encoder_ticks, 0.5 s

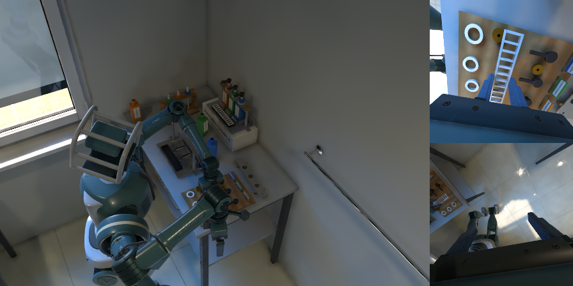R joints -9 134 36 96 -44 103 -151, 362 -317 472, 0 0 -100, 0 -100 0, 110. L joints 91 41 -113 108 -96 68 -2, 421 164 63, 1 -1 -100, 94 34 0, 32. Torso joints 408. Base. Camera 230 -1006 1640, 12 68 -72, 99 -16 1
1942,3569,2457,3135,1552,3217,331,110,3088,2511,764,3276,953,2825,2026,32,408,0,0,2048

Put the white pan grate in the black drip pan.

1942,3568,2457,3136,1552,3216,331,110,3157,2802,692,3491,894,2845,1953,28,408,0,0,2048
